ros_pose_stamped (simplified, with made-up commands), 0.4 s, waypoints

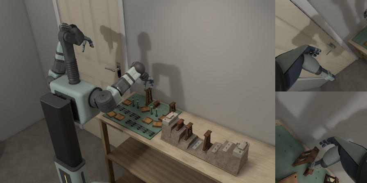R 657 -84 1012, 1 0 -100, 100 -7 1, 71, tips 12 -3 104, 20 81 106, 5 81 106, -8 34 55. L 482 328 1309, 0 0 -100, -100 0 0, 81, tips 13 10 103, 18 -89 104, 3 -89 105, -11 -90 102. Base. Camera -822 -1152 2092, 67 53 -52, 59 -80 -6
right_pose: {position: {x: 0.6570, y: -0.0842, z: 1.0123}, orientation: {x: 0.730, y: 0.683, z: 0.002, w: 0.002}}
right_gripper: {position: 0.0707}
right_thumb: {thumb_x: 0.0124, thumb_y: -0.0026, thumb_z: 0.1044}
right_index: {index_x: 0.0202, index_y: 0.0806, index_z: 0.1055}
right_middle: {middle_x: 0.0052, middle_y: 0.0808, middle_z: 0.1056}
right_ring: {ring_x: -0.0082, ring_y: 0.0337, ring_z: 0.0552}
left_pose: {position: {x: 0.4823, y: 0.3277, z: 1.3089}, orientation: {x: 0.707, y: -0.707, z: 0.000, w: 0.001}}
left_gripper: {position: 0.0806}
left_thumb: {thumb_x: 0.0126, thumb_y: 0.0103, thumb_z: 0.1033}
left_index: {index_x: 0.0178, index_y: -0.0890, index_z: 0.1043}
left_middle: {middle_x: 0.0033, middle_y: -0.0895, middle_z: 0.1053}
left_ring: {ring_x: -0.0106, ring_y: -0.0901, ring_z: 0.1021}
base: {forward: 0.0000, left: 0.0000, turn_left: 0.000}

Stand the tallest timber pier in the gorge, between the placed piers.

right_pose: {position: {x: 0.6579, y: -0.0851, z: 1.0048}, orientation: {x: 0.731, y: 0.683, z: 0.004, w: 0.003}}
right_gripper: {position: 0.0640}
right_thumb: {thumb_x: 0.0124, thumb_y: 0.0019, thumb_z: 0.1044}
right_index: {index_x: 0.0202, index_y: 0.0771, index_z: 0.1055}
right_middle: {middle_x: 0.0052, middle_y: 0.0773, middle_z: 0.1056}
right_ring: {ring_x: -0.0082, ring_y: 0.0339, ring_z: 0.0542}
left_pose: {position: {x: 0.4824, y: 0.3282, z: 1.3087}, orientation: {x: 0.707, y: -0.707, z: 0.000, w: 0.000}}
base: {forward: -0.0001, left: 0.0001, turn_left: 0.000}
